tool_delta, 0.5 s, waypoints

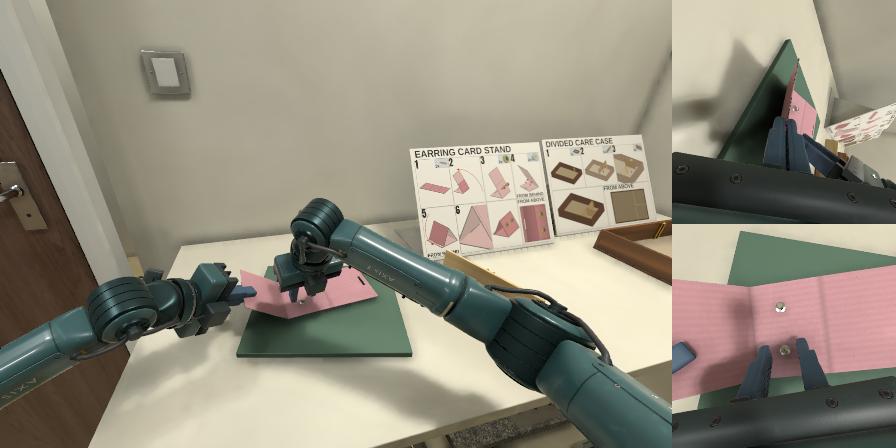R -65 370 448, -19 90 38, 90 0 44, 30. L -166 352 422, 45 50 73, 55 -81 21, 1. Base. Camera 420, 0 44 90, 100 0 0

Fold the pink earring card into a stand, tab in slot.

R470501433493520454500 L509522487501501498499 B500500500
